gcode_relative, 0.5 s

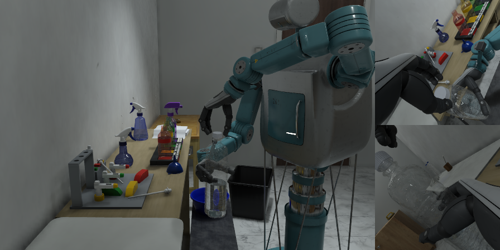R 471 83 842, -21 98 0, 98 21 0, 69, tips 14 4 126, 20 98 127, 4 77 126. L 471 59 982, 1 0 -100, -57 82 -1, 43, tips 15 -18 125, 24 -76 126, 7 -76 126. Base. Camera 995 956 1225, -41 -89 -21, -90 43 -2

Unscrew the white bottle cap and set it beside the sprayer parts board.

T1 G91 G1 X-2.9 Y0.0 Z-0.6 A0.2 B0.4 C9.0 S53.9
T2 G91 G1 X0.8 Y1.4 Z0.5 A0.3 B0.2 C-42.1 S43.4
